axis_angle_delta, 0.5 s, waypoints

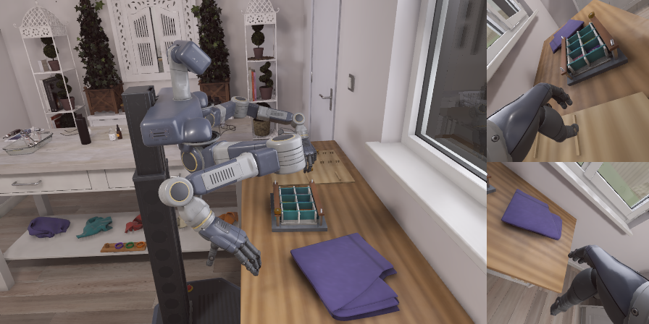R 140 -526 202, 0 0 -100, 96 -27 0, 96, tips 15 -12 123, 21 106 124, 4 106 125, -13 107 122, -28 104 102. L 554 230 80, 0 -2 -100, -13 99 -2, 40, tips 15 -19 125, 24 -75 125, 6 -75 126, -10 -40 66, -21 -40 59. Base. Camera 113 -1178 755, 10 91 -40, 99 -13 -5

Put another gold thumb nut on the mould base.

right position: 0.0 0.0 0.0
left position: 5.7 9.8 -2.0; rotation: 0.02 0.01 1.00 35.0; gripper: 4.0; thumb: 0.0 0.0 0.0; index: 0.0 0.0 0.0; middle: 0.0 0.0 0.0; ring: 0.0 0.0 -0.1; little: 0.0 0.0 0.0
base: 0.0 0.0 0.0
